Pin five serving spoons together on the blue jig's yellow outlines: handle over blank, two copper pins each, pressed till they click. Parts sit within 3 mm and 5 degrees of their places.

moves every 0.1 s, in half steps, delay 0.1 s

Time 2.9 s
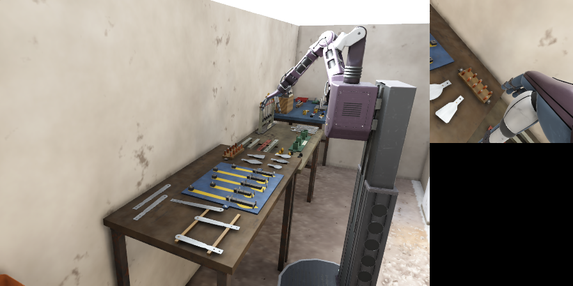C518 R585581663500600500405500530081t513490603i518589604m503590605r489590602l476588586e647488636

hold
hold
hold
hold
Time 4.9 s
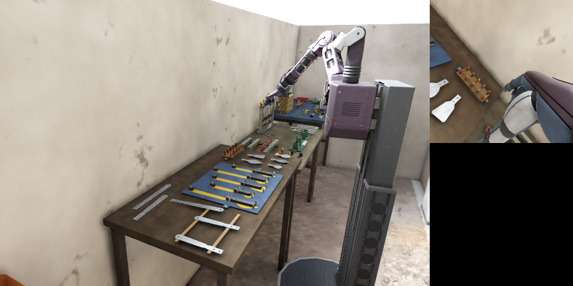C518 R585581665500600500405500530061t513489603i513588604m505537563r491534556l481533551e647488639

R513504514506500504500
R523510523507500506500
R531518528509500505500
R538530527510498502500e563550536
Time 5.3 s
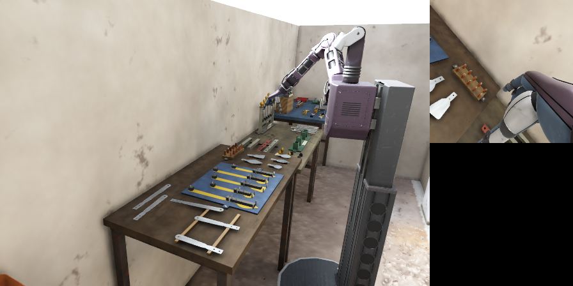C518 R588582669497600503405496530061t513489603i513588604m505537563r491534556l482533550e652490642

R538544519509496501500e572566541
R537560506506490498500e572582546
R531572491504484494500e563594547
R520584470500474489500e550606546
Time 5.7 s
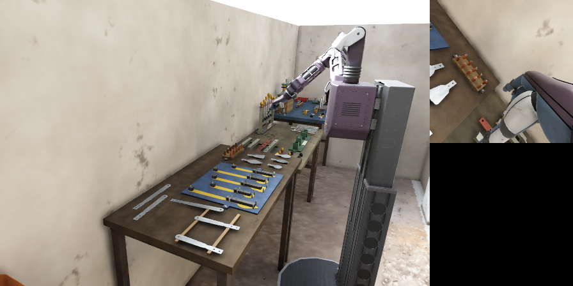C518 R595592672496600508403495526061t513489603i513588604m505537563r491534556l482533550e666502650

R505590446497464488500e536616543
R491590421495452487500e517620541
R476582402492442491500e500620537
R467570386491434493500e481614532
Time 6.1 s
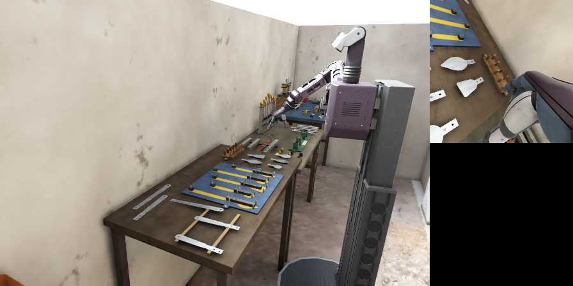C518 R596609661502600505400502500061t513489603i513588604m505537563r491534556l482533550e673524659

R459554378490428498500e463604526
R458538376492424501500e453592522
R462524384494424507500
R468512394495430509500
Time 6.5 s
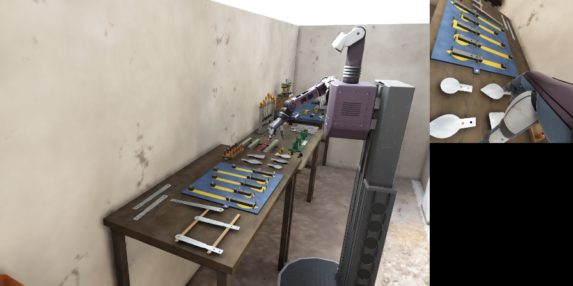C518 R589619638502600500412502453061t513489603i513588604m505537563r491534556l482533550e667545664

R474504409496440510500e450552506
R482500427498452510500e456532504
R487496449497464508500e468518503
R494498470497478503500e481510502
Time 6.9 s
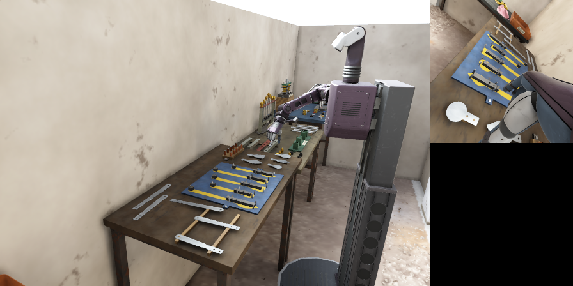C518 R584620622496600498436496423061t513489603i513588604m505537563r491534556l482533550e658556665

hold
R500500496
hold
hold
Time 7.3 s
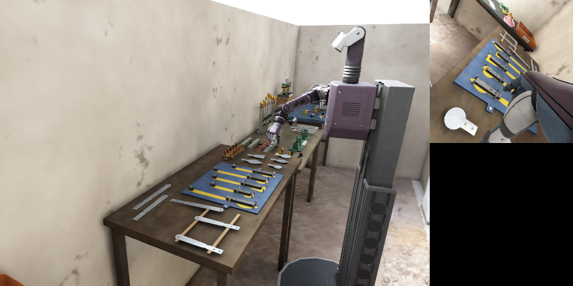C518 R584620619495600496441494419061t513489603i513588604m505537563r491534556l482533550e655558666

hold
hold
hold
R498498496
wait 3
R499516498t500506501i500494501
R499534498t500510499i500488495
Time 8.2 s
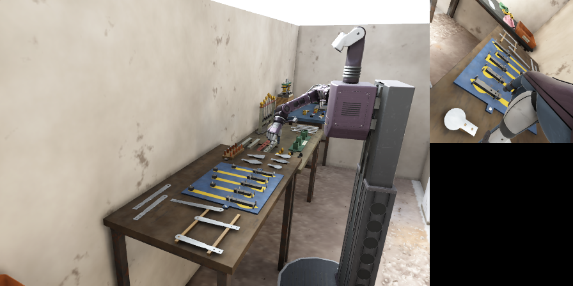C518 R584620619495600496441494419061t513489603i513588604m505537563r491534556l482533550e655558666

R499560498t500512494i500488491
R499576498t500513488i500491487
R499586498t500511488i500492490
R501584497503500501500t501511492i501490495
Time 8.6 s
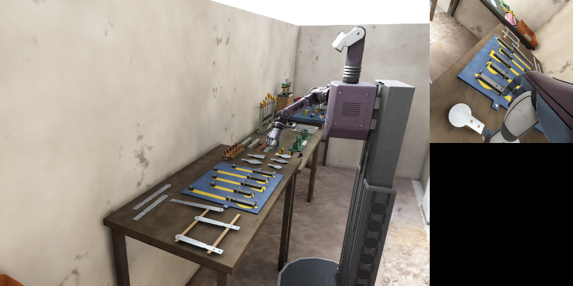C518 R584630619496600496441494419038t513504598i513572597m505537563r491534556l482533550e653562665

R501568497t501511497i501491498
R500548496t500509498i501492498m500500499r500500499l500500499
R499524498t500503500i500497500m501500500r500499500
Rr500500501
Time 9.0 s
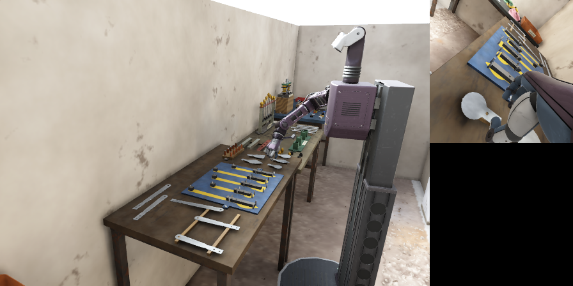C518 R584644619495600497441495419019t514517591i514561591m505537562r491534555l482533550e650569664

Rr500500501
Rt500505498i501493497m500500499r500500499
Rt500501500i500501500m499500500r500500499l500500501
R498506496
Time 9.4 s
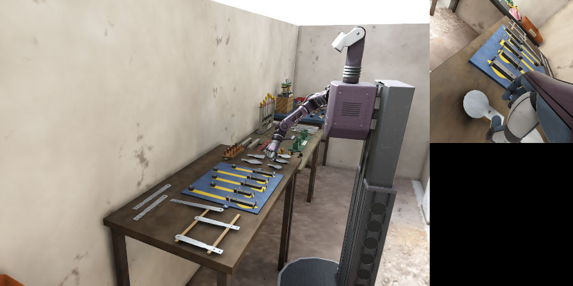C518 R584645619495600497441495419016t514519590i514558591m506537562r492534556l482533550e650569663

R498518494499500498500i499504501
R499528494498502496500t500499500
R499532494
R498528496
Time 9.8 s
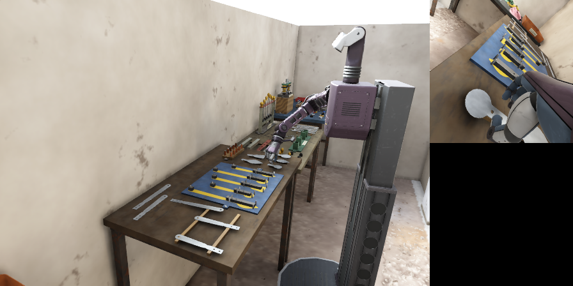C518 R584648618496600496441495420017t514519591i514560591m505537562r492534555l482533550e649571663

R499522498
R503514501
R506506504
R505500507
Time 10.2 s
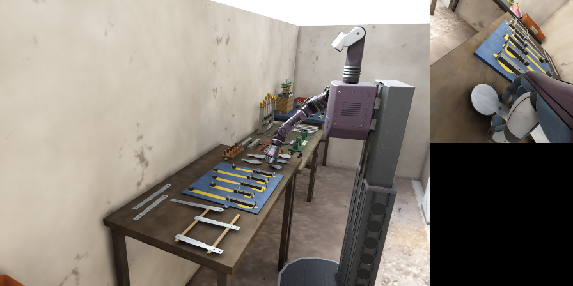C518 R584652618497600496440495420018t514519590i514560591m505537562r492534555l482533550e648574662

R505498507
R501500502
R497500493
R493500490
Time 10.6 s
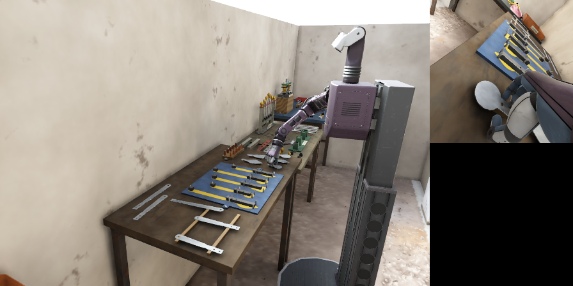C518 R585653620497600496440495420018t514519590i514560591m505537562r492534555l482533550e649573662

hold
R498498496
hold
hold
Rt501505500i501495500
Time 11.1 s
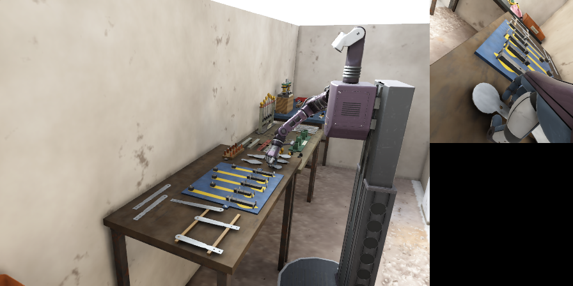C518 R584653619497600496440495420018t514519590i514560591m505537562r492534555l482533550e648574662

hold
Ri501495500
Ri500495500
Rt500501500i500495500
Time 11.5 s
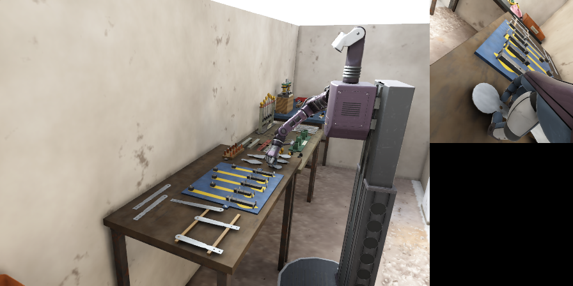C518 R584653619497600496440495420010t514523591i515555591m505537562r492534555l482533550e648574662

Rt500502500i500497500
Rt500500499i500499499l501500499
Rt500502498i501497498m500500498r500500499l501500498
Rt500505497i501494497m500500497r500500497
Rl500500498
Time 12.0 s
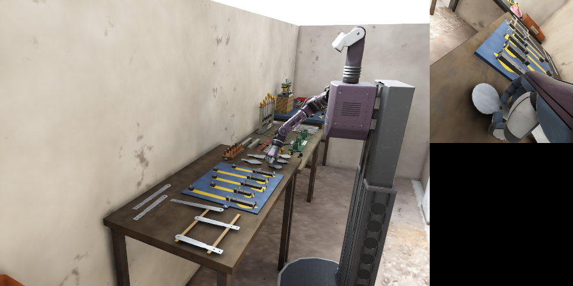C518 R584653619497600496440495420008t514524590i515553591m505537561r492534554l482533549e648574662

Rt500503500i500496499m500500497r500500498l500500498
R499498498r500500498l500500498
R499494498m500500497
R499488498r500501499l500501499
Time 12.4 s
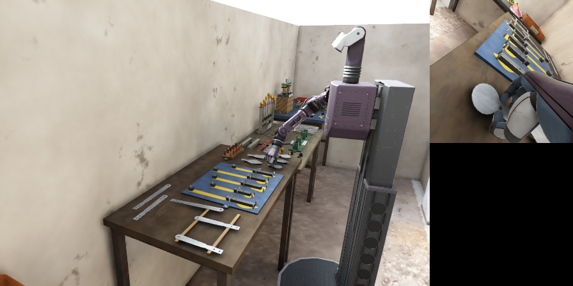C518 R584652619497600496440495420007t514525590i515552591m505537558r492533551l482533547e648574662

R501480497
R501476497
R501476497
R499484498
